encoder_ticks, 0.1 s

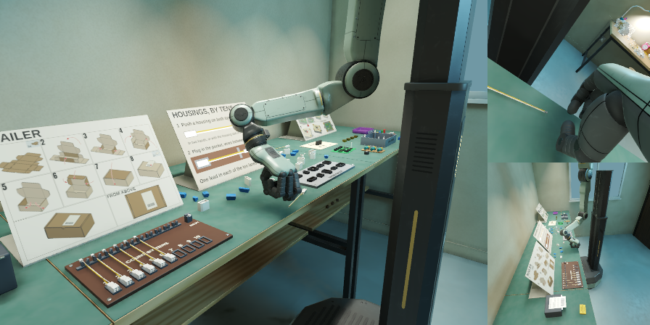R joints -37 -4 83 26 -106 -136, 218 199 810, -1 1 -100, -99 10 1, 5, tips 22 39 128, 24 73 131, 8 52 90, -13 48 80. Torso joints 834. Base. Camera -208 944 1157, 57 -78 -26, -81 -59 -2
1623,1999,2995,2348,838,502,5,22,39,128,24,73,131,8,52,90,-13,48,80,834,0,0,2048

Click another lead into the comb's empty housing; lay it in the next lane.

1612,1999,2984,2332,834,479,5,22,39,128,23,73,131,8,52,90,-13,48,80,834,0,0,2048
